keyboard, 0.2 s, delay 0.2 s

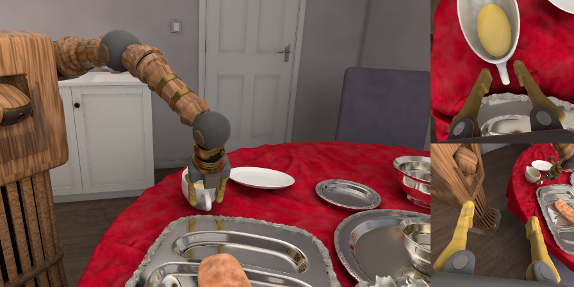R -442 78 387, 28 58 76, 86 20 -47, 100. L -11 371 683, -5 90 42, 98 -5 21, 45. Camera 438, 1 33 94, 100 -3 0

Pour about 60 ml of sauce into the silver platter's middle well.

-
